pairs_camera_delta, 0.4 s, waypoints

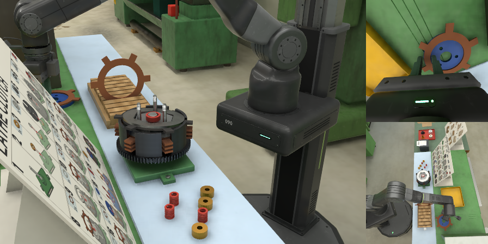R -359 -52 1051, 0 90 43, 6 -43 90, 25. Base. Camera 429, 0 -90 -43

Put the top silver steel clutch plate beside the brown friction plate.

position x=+16 y=-48 z=-34 rotation rx=+0.1 ry=+0.0 rz=+0.0 grip=+6 | base forward=+0 left=+0 turn_left=+0.0
